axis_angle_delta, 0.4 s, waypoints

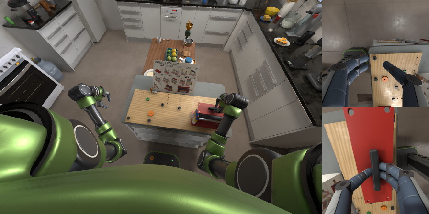R 504 -345 1126, 1 0 -100, -100 4 -1, 10, tips 0 -13 144, 12 14 146, -12 13 147. L 428 441 1162, 1 0 -100, 99 -13 1, 33, tips 0 25 145, 12 -24 147, -12 -24 147. Base. Head 8 62. Camera 97 9 1825, 47 6 -88, 13 -99 0

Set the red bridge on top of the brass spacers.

right position: -2.0 -0.4 -1.7; rotation: -0.02 0.80 -0.60 0.4; gripper: 0.0; thumb: 0.0 2.1 -1.1; index: 0.0 -1.7 -0.7; middle: 0.0 -1.9 -0.8
left position: 0.1 0.0 0.0; gripper: 3.3; thumb: 0.0 0.0 0.0; index: 0.0 0.0 0.0; middle: 0.0 -0.1 0.0
base: 0.0 0.0 0.0
